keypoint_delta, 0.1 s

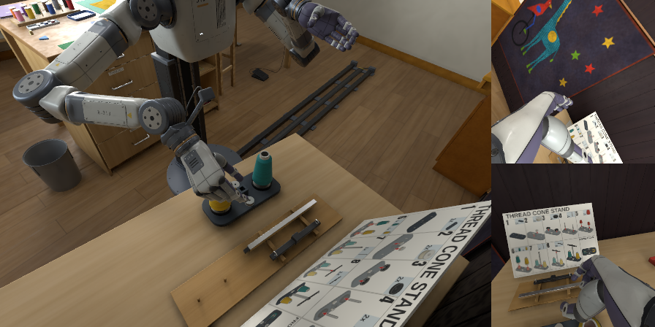R 0 459 362, 67 74 9, 19 -6 -98, 29, tips 15 15 124, 15 74 125, 6 44 74, -10 40 66, -21 39 59. L 225 253 708, -4 2 -100, -97 -22 3, 96, tips 15 12 123, 21 -106 124, 4 -106 125, -13 -107 122, -28 -104 102. Base. Camera 601, 2 73 69, 100 -2 0

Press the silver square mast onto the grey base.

R530497476481509513493509526t500504500i500500500m500500501r500500501l500500499 L500500500
